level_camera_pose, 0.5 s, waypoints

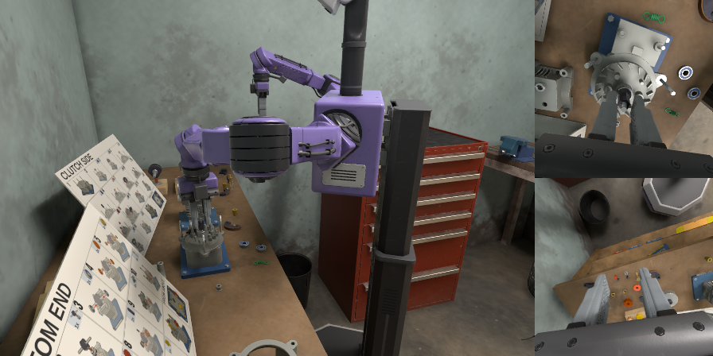R -25 216 1395, 0 100 0, 12 0 -99, 42. L -182 405 790, 0 100 0, 92 0 38, 21. Base. Camera 534, 0 34 94, 100 1 0
R494554599500600500512500401042 L455601448500600500592500538021 B500500500

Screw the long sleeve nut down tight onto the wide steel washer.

L454601448500600500504500600021
